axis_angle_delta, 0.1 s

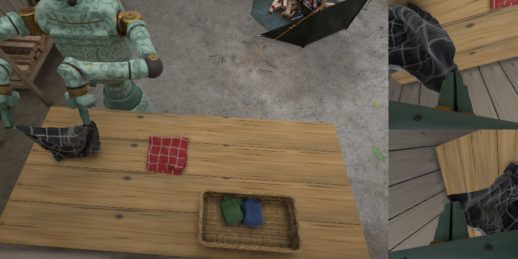R 588 -177 1125, 67 0 -74, -74 0 -67, 1. L 559 127 1125, 49 2 -87, 40 88 25, 2. Base. Camera 990 580 1900, -48 -2 -88, -6 100 1

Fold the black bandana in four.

right position: 0.5 0.5 3.1; gripper: 0.0
left position: 1.2 1.2 3.1; rotation: 0.45 -0.50 -0.74 6.7; gripper: 0.0
base: 0.0 0.0 0.0
